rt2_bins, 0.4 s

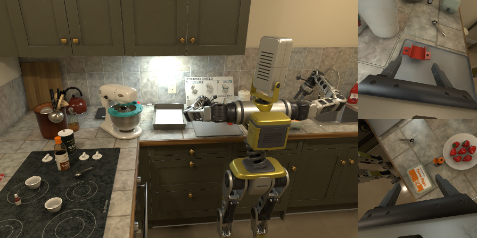R 451 -446 220, 15 42 -90, 94 -34 0, 90. L 578 56 57, 4 -77 -64, -100 -6 0, 78. Base. Camera -1140 565 842, 90 -10 -42, -10 -99 1

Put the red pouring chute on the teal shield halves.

0 128 128 128 128 128 128 46 129 103 107 128 128 129 74 128 128 128
